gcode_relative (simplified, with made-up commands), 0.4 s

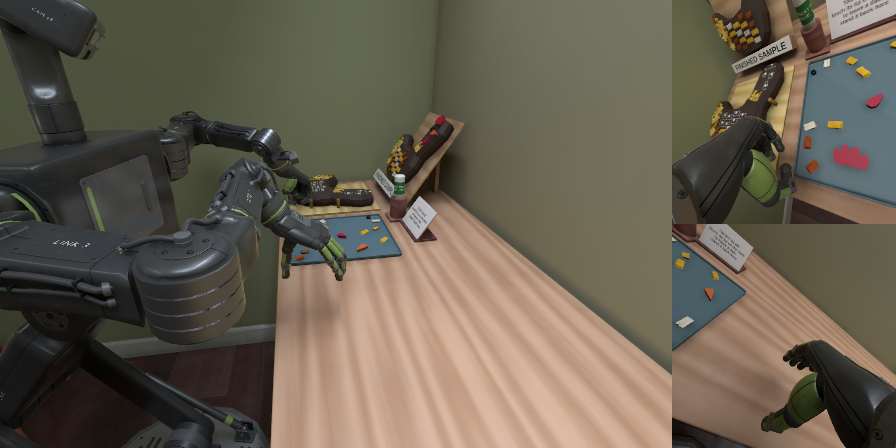R 400 70 88, -1 0 -100, 98 20 -1, 88, tips 15 -5 124, 21 98 125, 4 98 126, -12 99 122, -28 99 105. L 275 483 64, -9 -8 -99, -62 -77 12, 9, tips 18 -30 106, 18 -64 108, 6 -44 74, -10 -40 66, -22 -40 58. Base. Camera 538 -524 461, -13 90 -41, 99 13 -4

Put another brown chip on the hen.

T1 G91 G1 X0.5 Y0.2 Z-0.2
T2 G91 G1 X2.2 Y-25.2 Z-4.8 A0.1 B0.0 C3.4 S9.1
T2 M100 (little) 0.8 -0.3 0.9
